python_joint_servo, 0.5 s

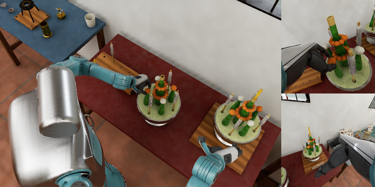R joints 78 52 -49 98 -112 73 -112, 574 -236 552, 17 55 -82, 96 -29 0, 96, tips 15 -12 123, 21 106 124, 4 106 125. L joints 26 43 -40 126 9 -92 94, 459 241 288, 25 -21 -94, -76 -65 -5, 11, tips 21 -28 124, 21 -68 126, 5 -40 64. Torso joints 439. Camera 165 -466 1533, 18 48 -86, 94 -33 1
right.servo_j([1.354, 0.905, -0.850, 1.717, -1.957, 1.283, -1.947])
right.gripper.move(0.096)
right.move_thumb(0.015, -0.012, 0.123)
right.move_index(0.021, 0.106, 0.124)
right.move_middle(0.004, 0.106, 0.125)
left.servo_j([0.448, 0.757, -0.697, 2.191, 0.156, -1.600, 1.640])
left.gripper.move(0.011)
left.move_thumb(0.021, -0.028, 0.124)
left.move_index(0.021, -0.068, 0.126)
left.move_middle(0.005, -0.040, 0.064)
torso.move(0.439)

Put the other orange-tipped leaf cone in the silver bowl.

left.servo_j([0.446, 0.756, -0.698, 2.190, 0.153, -1.598, 1.641])
left.gripper.move(0.034)
left.move_thumb(0.028, -0.008, 0.123)
left.move_index(0.020, -0.079, 0.126)
